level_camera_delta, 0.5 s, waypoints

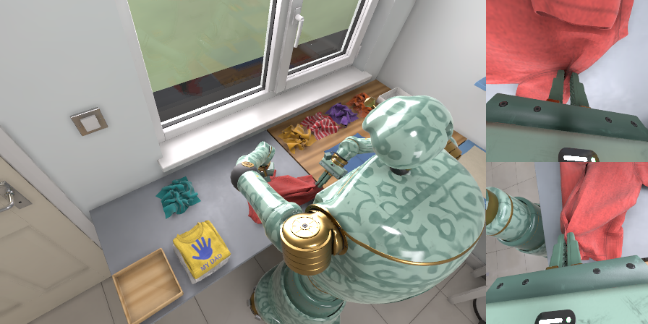R 388 966 634, -49 76 -42, -55 10 83, 4. L 126 1035 692, -1 100 0, -100 -1 2, 12. Base. Camera 1049, 4 79 61, 100 -5 0

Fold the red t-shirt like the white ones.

R500501500500500500502 L506503499499500500492 B500500500
